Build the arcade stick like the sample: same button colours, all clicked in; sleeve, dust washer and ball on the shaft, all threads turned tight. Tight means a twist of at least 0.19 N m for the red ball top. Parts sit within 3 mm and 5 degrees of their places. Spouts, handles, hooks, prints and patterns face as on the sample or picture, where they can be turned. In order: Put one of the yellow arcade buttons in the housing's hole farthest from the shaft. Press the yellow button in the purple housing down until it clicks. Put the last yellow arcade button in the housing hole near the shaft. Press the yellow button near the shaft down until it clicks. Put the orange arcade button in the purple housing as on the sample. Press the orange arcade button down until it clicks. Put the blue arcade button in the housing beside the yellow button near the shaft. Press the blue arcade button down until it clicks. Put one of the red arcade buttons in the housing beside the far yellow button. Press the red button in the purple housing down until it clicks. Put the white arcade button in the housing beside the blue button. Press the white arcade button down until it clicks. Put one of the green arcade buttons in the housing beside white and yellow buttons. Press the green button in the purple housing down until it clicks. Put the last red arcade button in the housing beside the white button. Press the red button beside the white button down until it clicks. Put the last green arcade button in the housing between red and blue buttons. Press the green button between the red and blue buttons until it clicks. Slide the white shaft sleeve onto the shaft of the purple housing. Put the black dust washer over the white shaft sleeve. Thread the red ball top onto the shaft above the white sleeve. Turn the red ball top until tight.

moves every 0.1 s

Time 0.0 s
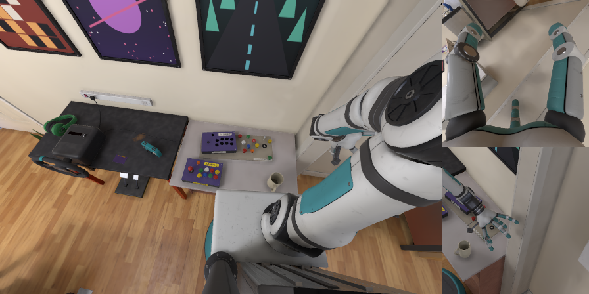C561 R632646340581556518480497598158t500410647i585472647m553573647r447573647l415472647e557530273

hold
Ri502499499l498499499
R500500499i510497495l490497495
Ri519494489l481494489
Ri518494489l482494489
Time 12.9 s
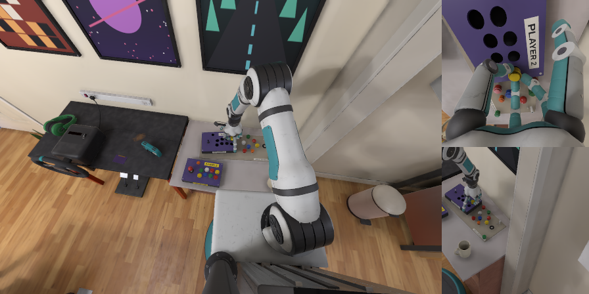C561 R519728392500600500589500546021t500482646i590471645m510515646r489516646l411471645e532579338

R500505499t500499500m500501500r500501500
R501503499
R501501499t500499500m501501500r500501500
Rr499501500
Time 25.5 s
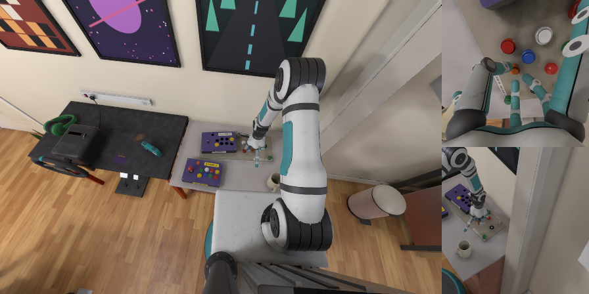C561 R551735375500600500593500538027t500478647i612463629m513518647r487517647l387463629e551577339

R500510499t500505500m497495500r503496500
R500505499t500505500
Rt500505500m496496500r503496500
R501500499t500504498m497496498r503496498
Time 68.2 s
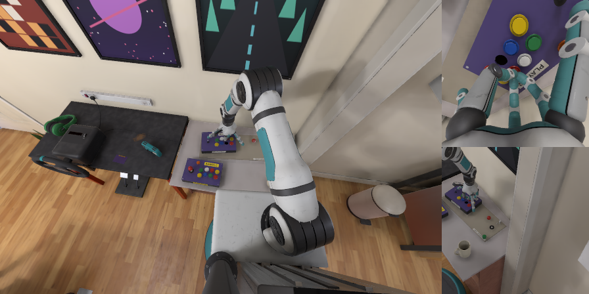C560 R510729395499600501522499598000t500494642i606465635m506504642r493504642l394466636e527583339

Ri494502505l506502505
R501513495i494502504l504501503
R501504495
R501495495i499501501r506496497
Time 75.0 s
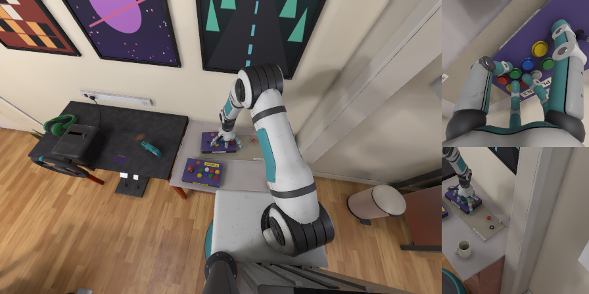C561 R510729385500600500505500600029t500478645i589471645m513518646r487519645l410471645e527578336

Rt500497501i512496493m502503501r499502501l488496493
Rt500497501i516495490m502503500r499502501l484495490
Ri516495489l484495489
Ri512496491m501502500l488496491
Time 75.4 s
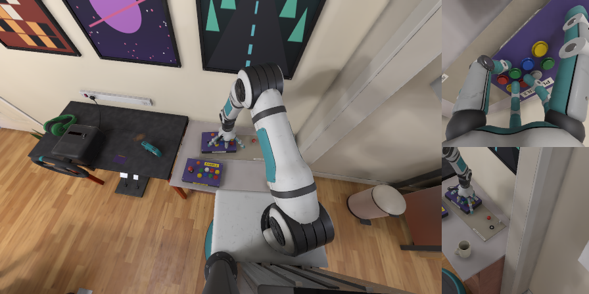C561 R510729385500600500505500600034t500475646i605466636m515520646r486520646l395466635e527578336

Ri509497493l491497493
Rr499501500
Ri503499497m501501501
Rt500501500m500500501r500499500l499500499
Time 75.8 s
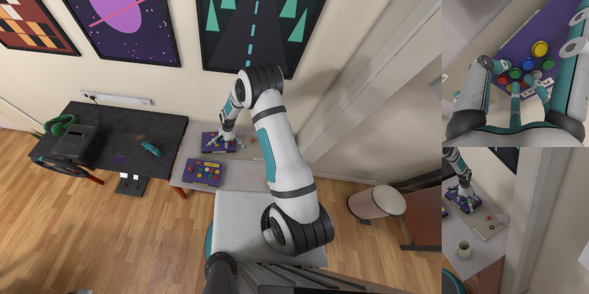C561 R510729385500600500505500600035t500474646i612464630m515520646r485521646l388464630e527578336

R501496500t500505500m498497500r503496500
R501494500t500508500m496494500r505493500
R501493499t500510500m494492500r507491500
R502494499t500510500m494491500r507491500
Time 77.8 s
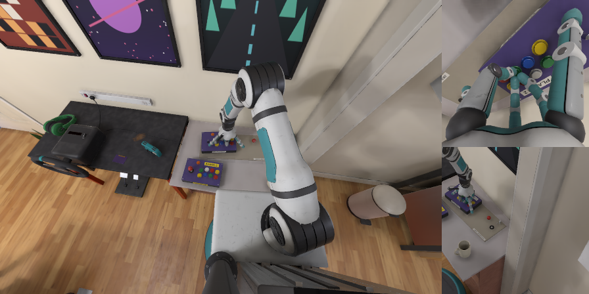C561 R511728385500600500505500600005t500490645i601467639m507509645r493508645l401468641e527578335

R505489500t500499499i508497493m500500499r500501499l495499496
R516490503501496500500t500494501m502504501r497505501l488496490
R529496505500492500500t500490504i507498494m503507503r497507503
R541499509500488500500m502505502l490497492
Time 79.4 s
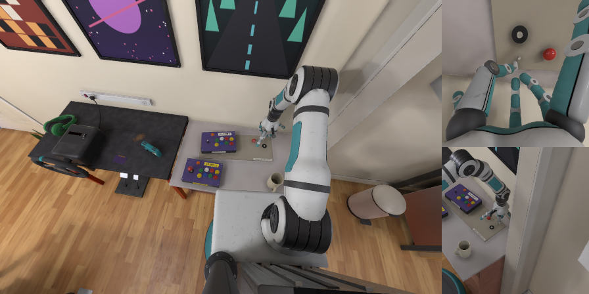C561 R573729401500600499440500580016t500483647i613463629m510513646r491513647l387463629e563584341

hold
hold
hold
R499506499
R499513499
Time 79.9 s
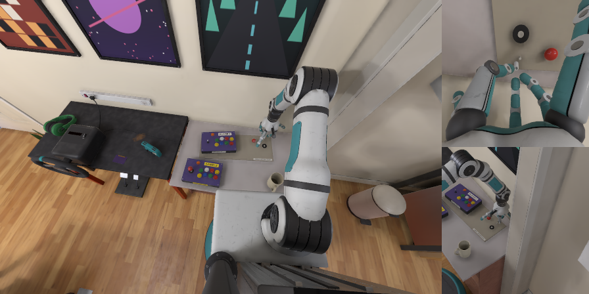C561 R573730401500600500440500580016t500483647i613463629m510513646r491513647l387464629e564585342

R499516499
R500514499t500502500m499499500r501498500
R500510499t500505500m497496500r503495500
R500505500
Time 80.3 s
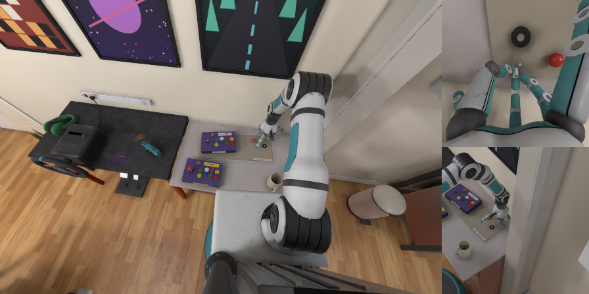C561 R572736401500600499440500580013t500485647i613463629m509512647r492512647l387464629e564590343

Rt500505500m497496500r504495499
Rt500505500m497496500r504495500
Rt500503498m498498498r502497498
Rt500508495i496501503m495494495r505493495l503501503
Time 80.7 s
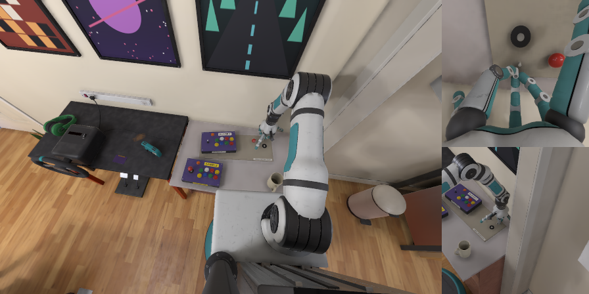C561 R572737401500600500440500580007t500488648i613463629m507510648r494509648l387464629e564590344

R500498499t500513491i494502505m493490492r508489491l506502505
R500491499500499500500t500515490i494502505m492489492r508488491l506502505
R499480499i494502505r508489491l506502505
R494467498500497500500t500514491i494502505l506502505
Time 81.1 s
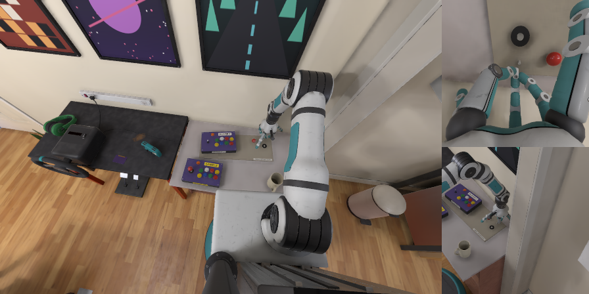C561 R572733401500600499439500579005t500489646i607465634m507509646r494507647l393465634e563587342

R486459497500495500500i494502504l506502505
R472463495500493500500i494502504l506502504
R460472493500493500500i494502504r508490492l506502504
R452485492500493500500i494502504l506502504
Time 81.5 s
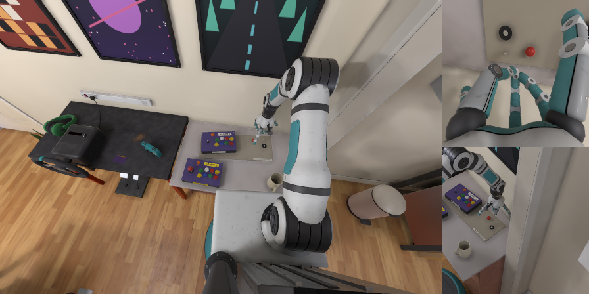C561 R561718399500600500432500574005t500489646i599467639m507509646r494508646l401468640e556574337

R450494492500494501500i493502504l506502504
R449498492500494501500i493502504
R448499491500493500500i493502503l502501501
R448499491500493500500
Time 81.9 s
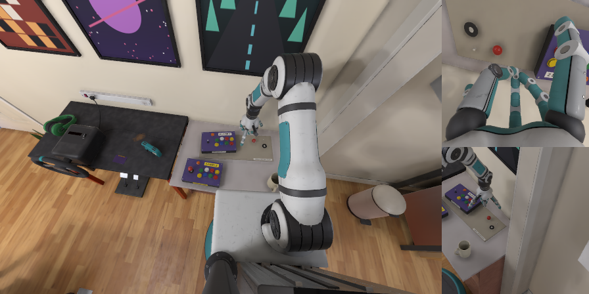C561 R542717396500600500426500568005t500489646i593470643m507509646r494508646l406470643e544571336

R449499491500494501500
R449499491500494501500l502500500
R449499491500493501500
R449499492500493501500l503501501
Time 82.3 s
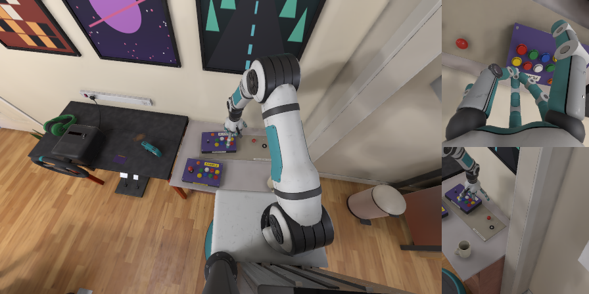C561 R516717392500600500419500559005t500489646i589471645m507509646r494508646l408470644e532571334

R449499492500494500500l503501501
R449500491500494500500
R450500491500493501500
R454499492500494501500
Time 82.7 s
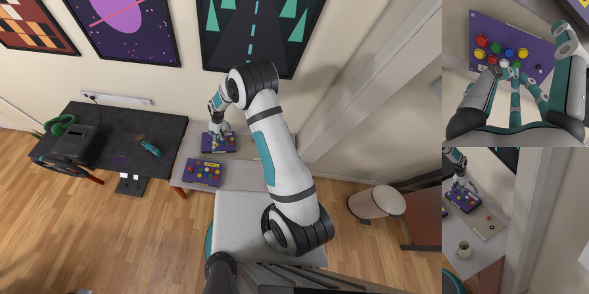C561 R494717388500600500414500551005t500489646i589471645m507509646r494508646l411471645e520574331

R460500493500495501500
R474502495
R487503498
hold
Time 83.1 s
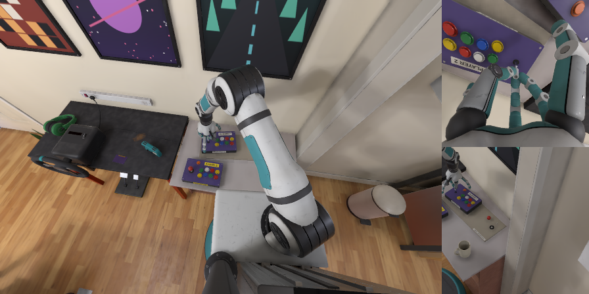C561 R482718386500600500412500547005t500489646i589471645m507509646r494508646l411471645e514576329

R500500499
R501499499500499500500
hold
R501499499500500500500
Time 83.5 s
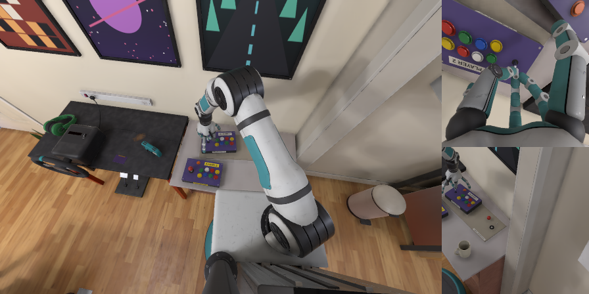C561 R482718386500600500411500546005t500489646i589471645m507509646r494508646l411471645e513577329

R502502500
R502504500
R501506500
R501506500
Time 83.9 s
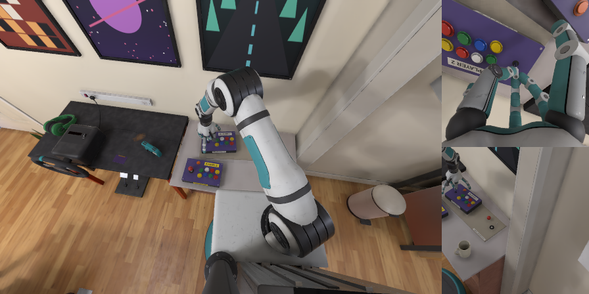C561 R482720386500600500412500547005t500489646i589471645m507509646r494508646l411471645e513578330

R501506499
R501507499
R501508499
R501509499t500510494m494491494r506492495
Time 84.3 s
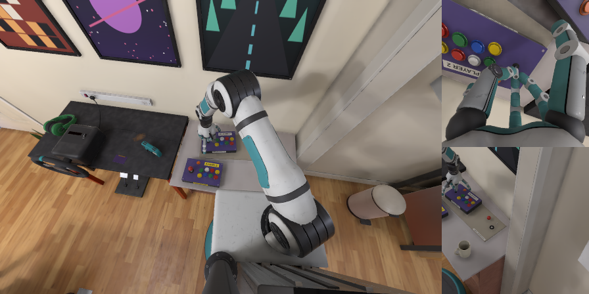C561 R482724386500600500412500547005t500490646i589471645m507509646r494508646l411471645e513581331

R501508499t500503498m498497498r502497498
R501507499t500499500m501500500r500501500
Rm501501500
R501501499r500501500
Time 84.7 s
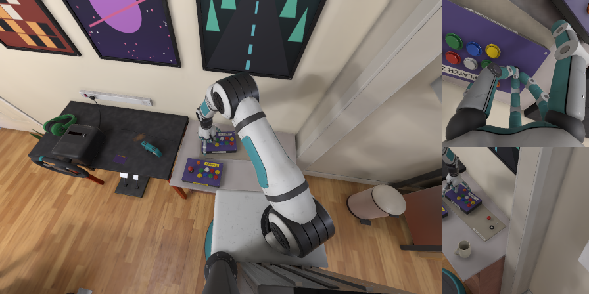C561 R482727386500600500412500547008t500488646i589471645m508510647r493509647l411471645e512583332

Rt500500499m500501499r499500499
Rt500497499i503499499m501502499r498503499l497499499
Rt500494500i510497495m503505500r496505499l490497495
Ri513496493r497505500l487496493
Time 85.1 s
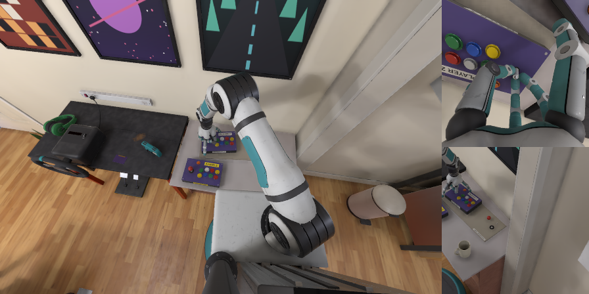C561 R482727386500600500412500547013t500485646i592470643m509512646r492511646l408470643e512583332

R500497499t500498501i513496492m501502501r498503501l487496492
R500492499t500496501i512496492m502503501r497504501l488496491
R501487499t500493500i510497492m504505500r496506500l489496492
R501484499t500490500i508498493m506508500r494508500
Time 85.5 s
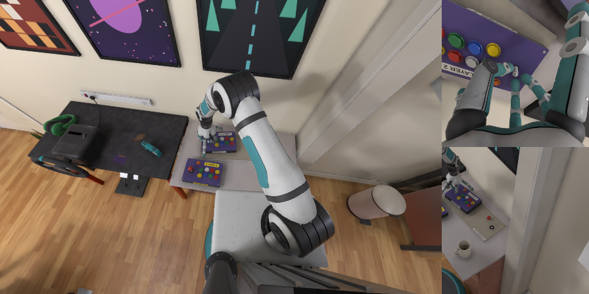C561 R482725386500600500412500547024t500479647i607465634m512516647r488516646l392465633e513581331

R501485499t500489500m507509500r493509500l495498496
R501490500t500489500i504499497m507510500r493510500
Rt500490500i502499499m507509500r493509500l499500499
Rt500493500m505507500
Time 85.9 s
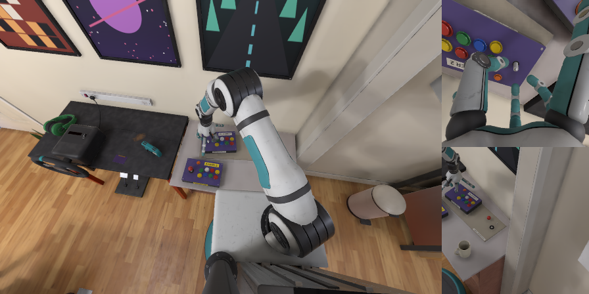C561 R482721386500600500412500547051t500466647i613463629m520527646r481527646l387463629e513579330

R500499499
Rt500498500r499502500l497499497
Rt500492502m505507502r495507502
R501499499t500476505m514520505r486520505
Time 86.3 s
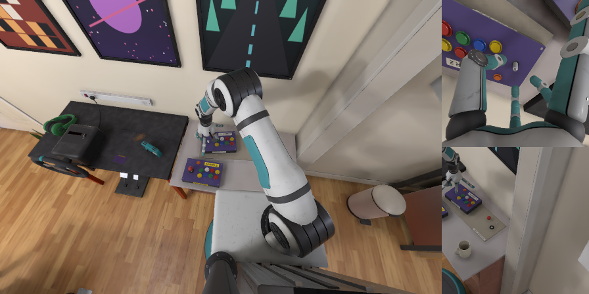C561 R482721386500600500412500547062t500460647i613463629m523532647r477531647l389464631e513579330

Rt500461503m524533502r478530503l498499498
Rt500461499m524534498r474535498
Rt500470495m518525495r481526495l499500499
Rt500483496r490515496
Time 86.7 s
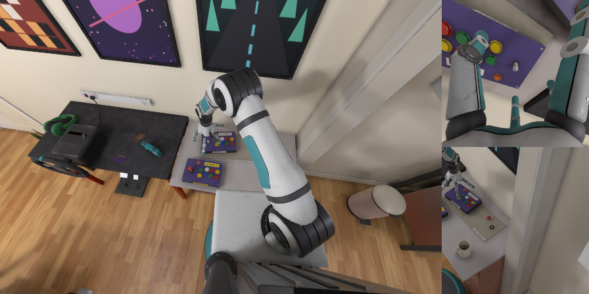C561 R482721386500600500412500547151t500416649i613463629m549568649r451567649l387463629e513579330

hold
hold
R503494499t500504500m499499500r501499500
R508490499t500508500m497495500r503495500
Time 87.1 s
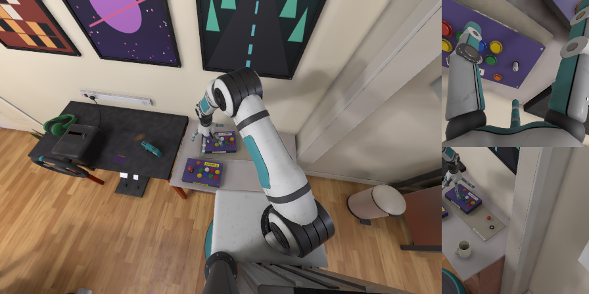C561 R483720386500600500412500547158t500409647i613463629m552573647r448573647l389464631e514578330

R520490499t500510500m495493500r505493500
R531493498t500510500m494492500r506492500
R538496498t500509500m494492500r506492500
R540497498t500507500m494491500r506491500
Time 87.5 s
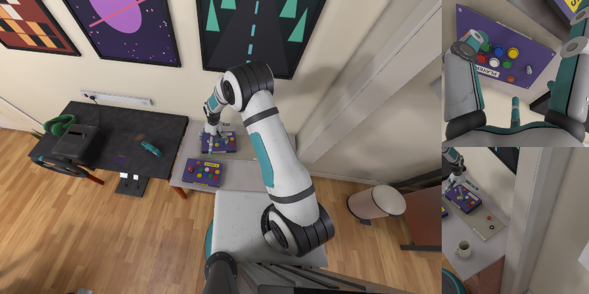C561 R494718386500600500412500547139t500422647i613463629m546563647r455563647l389464631e520573330

R540499498t500506500m494491500r506491500
R540499498t500505500m493491500r506491500
R540499498t500506500m493491500r506491500
R540498498t500507500m493491500r506491500
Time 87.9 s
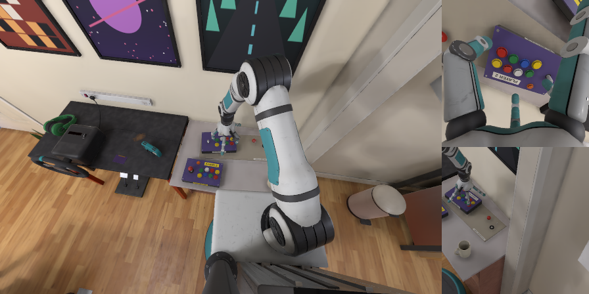C561 R511717386500600500412500547117t500430647i613463629m538552647r462553647l389464631e529570332

R540499498t500508500m493491500r507491500
R539499498t500508500m493491500r507491500
R539499498t500508500m493490500r507491500
R540499498t500508499m493490498r507491499
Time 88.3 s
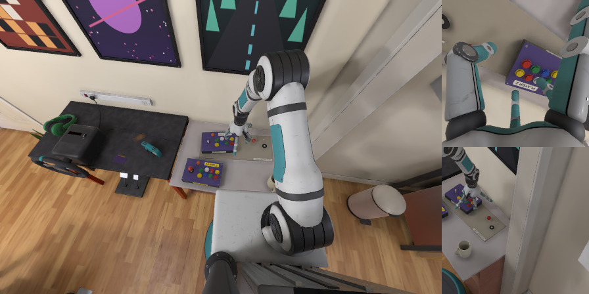C561 R527717385500600500412500547093t500440647i613463629m530542647r470542647l389464631e538568333

R540499498t500508499m493490494r507490495
R540499498t500509499m493490490r507490491
R540499498t500510500m494491489r506491489
R540499498t500511498m494492491r506492490
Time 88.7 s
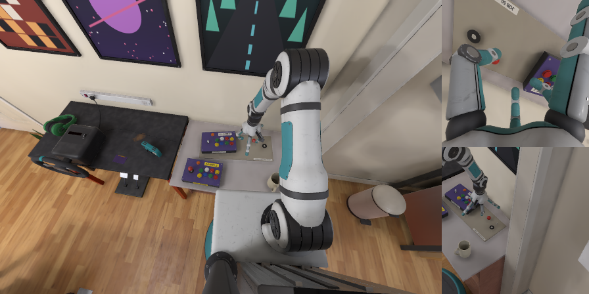C561 R544717385500600500411500547065t500451646i613463629m521529638r479530639l389464631e548567333

R539500498t500511494m498497495
R539502498t500511490m498497498r503497497
R538506498t500510488m498497499r502497499
R536512498t500510492m498497500r502497500
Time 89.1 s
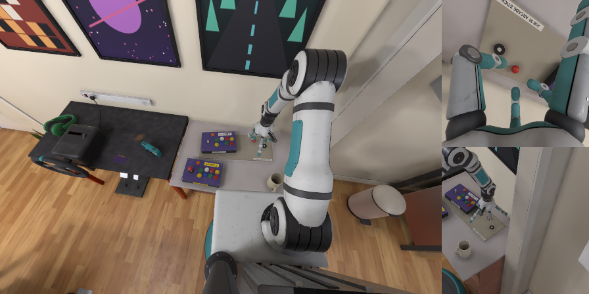C561 R561719385500600500411500546047t500465637i613463629m517524633r483524633l389464631e557568334

R530521498t500505499m499499499r501498499l499499499
R522528498t500501502i498501502m498497498r503496498l501500501
R513528499t500497500i500500499m500499500r500499500l499499499
R505523499t500501498i500500499m500500501r500500501
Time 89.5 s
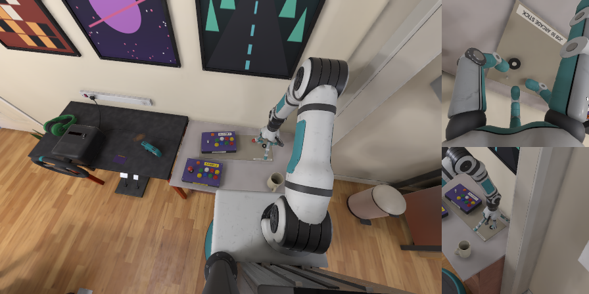C561 R570730384500600499412500547040t500469635i611464631m516521631r485521631l389464631e563577338

R502512500t500503498
R501503499t500501499i501500499m499500500r501500500l499500499
R500499499t500503499m500501500r500501500
Ri500500501m500500501
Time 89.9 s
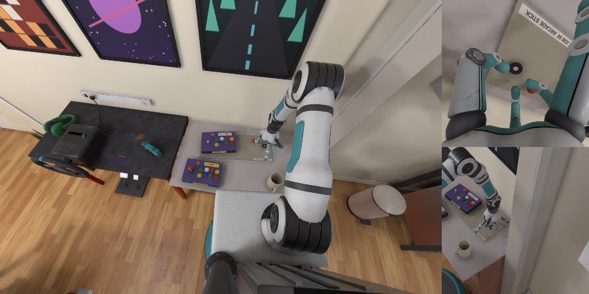C561 R571733385500600500412500547039t500471633i612464629m516522632r485522632l388463630e564579339

R500501500m501500500r499500500l498500498
R500507500i500500501
R500514500
R500518500
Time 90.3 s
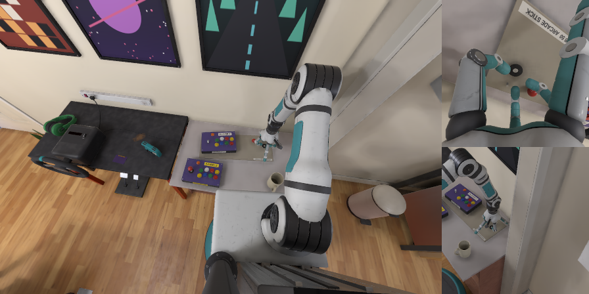C561 R571736385500600500412500547038t500473632i612464630m516522632r484522633l389464631e564582341

R500518499t500501500m499499500r501499500l498499498
R500511500t500505500m497496500r503496500
R500505499t500508500m495493500r505493500
Rt500508500m495494500
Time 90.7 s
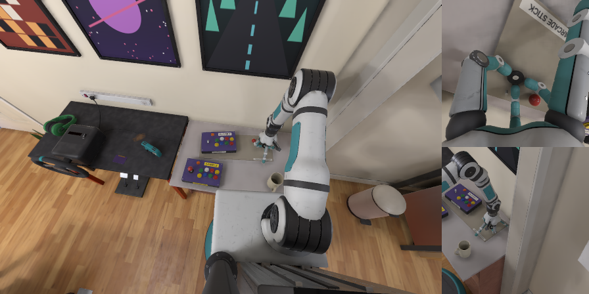C561 R571742385500600500412500547030t500477632i611464631m514519633r486519633l388464630e564587342

Rt500501499m498498499r502498499l500500499
Rt500501498i499500501m498498498r501499498l502501502
Ri497501503l504501503
Rt500504499i496501503m498497499r502498499l503501503
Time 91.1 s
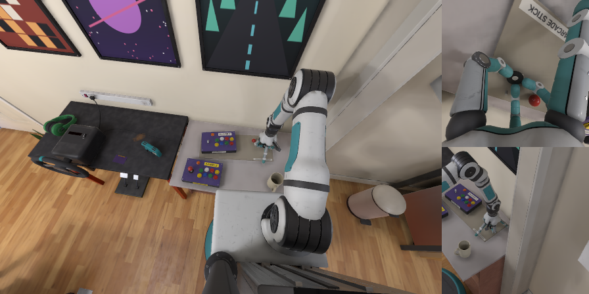C561 R571742385500600500412500547024t500479631i610464632m512517632r488516631l391465633e564587342

Ri496501503
R501498499m499498499l501500500
R500490499i496502503r501498499
R498479499500499500500i495502504r502497498l501500501
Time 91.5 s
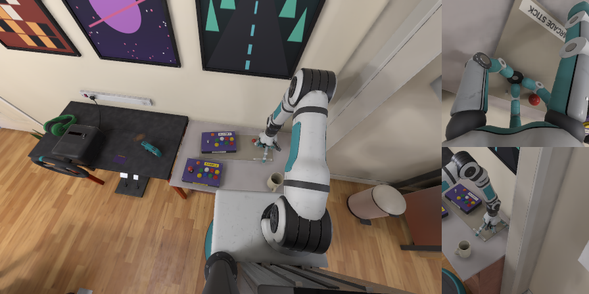C561 R571740385500600500412500547024t500480632i605466635m512516632r488516632l395466636e564585342

R490465500500496500500l505502503
R480458500500494500500
R465464500500493500500l502501502
R453477500500493500500t500502498l502500501
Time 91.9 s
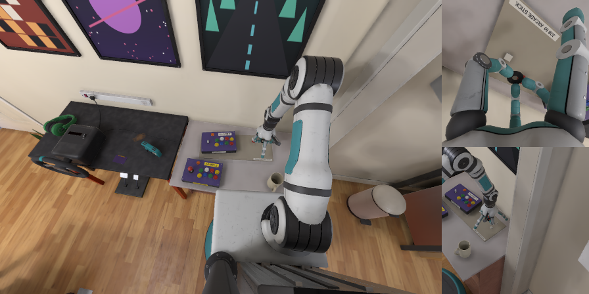C561 R562725385500600500408500540024t500480632i601467639m512516632r489516632l399467638e558573337

R447490501499492500500
R445497501499492500500l501500500
R444499501500493501500l500501500
R444499501501493501500
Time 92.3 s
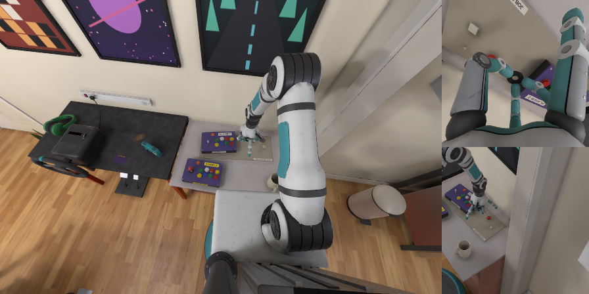C561 R538723385501600499404501529024t500480632i601467639m512516632r489516632l400467639e543571336

R445499501500493501500
R445499500500493501500
R445499500500493501500
R444499500500493500500
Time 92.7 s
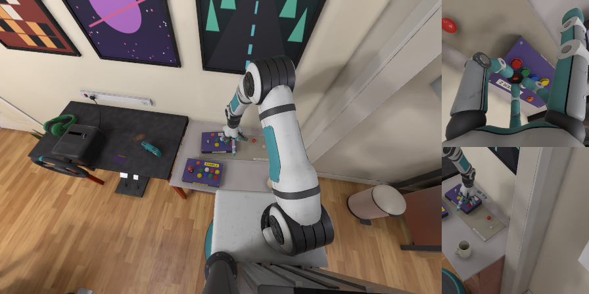C561 R514723386500600500402500519024t500480632i601467639m512516632r489516632l400468639e530573334

R444499501500492500500
R445499501500492501500t500502499m499499500r502496497
R449499501500493501500
R456500500500495501500
